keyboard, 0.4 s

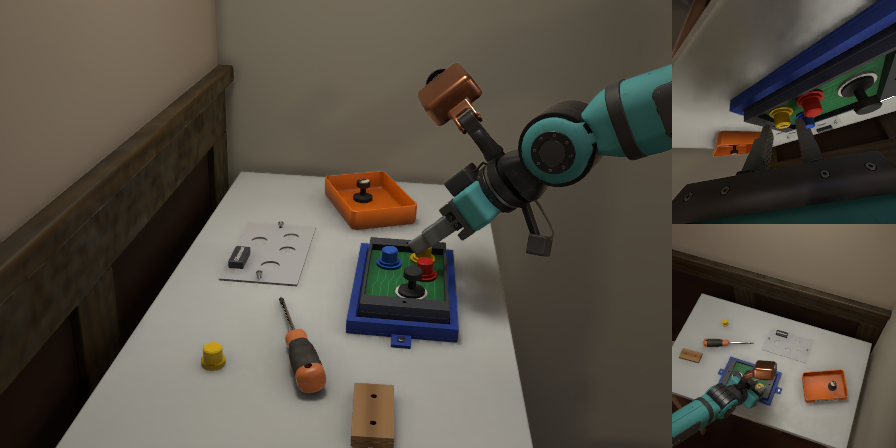R 130 412 856, -60 72 35, -51 0 -86, 32. Camera 470, 1 42 91, 100 -3 0

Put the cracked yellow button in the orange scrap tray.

> f3
